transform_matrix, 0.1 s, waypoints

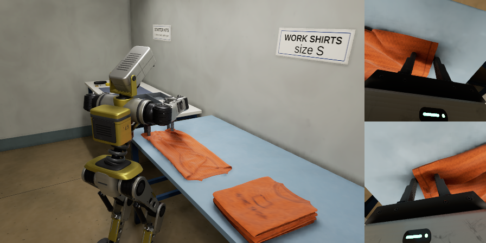R 552 -6 15, -2 -4 -100, -57 -82 5, 46. L 410 98 16, -3 -4 -100, 57 82 -4, 46. Base. Camera -1035 -825 724, 85 39 -34, 42 -91 2
right matrix: 0.823 -0.568 -0.023 0.552 -0.568 -0.822 -0.043 -0.006 0.006 0.048 -0.999 0.015; gripper: 0.046
left matrix: -0.824 0.566 -0.025 0.410 0.567 0.823 -0.035 0.098 0.001 -0.043 -0.999 0.016; gripper: 0.046
base: 0.000 0.000 0.000

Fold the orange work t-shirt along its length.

right matrix: 0.826 -0.563 -0.030 0.552 -0.563 -0.826 -0.034 -0.006 -0.005 0.045 -0.999 0.011
left matrix: -0.824 0.566 -0.024 0.411 0.567 0.824 -0.025 0.099 0.006 -0.035 -0.999 0.015
base: 0.000 0.000 -0.001
